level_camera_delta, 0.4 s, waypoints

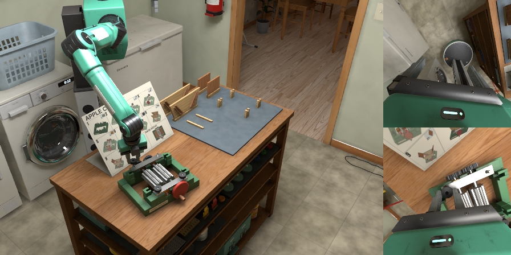R -249 1004 1190, -8 98 20, 91 -1 42, 28. L -230 709 2302, -1 100 0, 22 0 -98, 110. Base. Camera 1138, 0 58 82, 100 0 0

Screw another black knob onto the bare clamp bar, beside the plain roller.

R501509499499501500489 L500500500500500499500 B500500500
